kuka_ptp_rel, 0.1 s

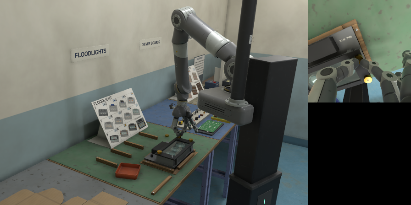R joints -13 54 -16 125 76 15 13, 446 -18 114, 0 0 -100, -3 -100 0, 2, tips 0 -14 176, 30 106 171, 0 11 179, -30 104 172. Torso joints 989. Base. Camera -789 1114 830, 76 -57 -31, -59 -81 4

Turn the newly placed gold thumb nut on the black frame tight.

PTP_REL {A1 -1.38, A2 0.44, A3 -1.50, A4 0.13, A5 1.92, A6 1.58, A7 9.09}
GRIP(0.0)
SET_index({index_x 0.0, index_y 1.1, index_z -0.7})
SET_ring({ring_x 0.0, ring_y -1.4, ring_z 0.2})
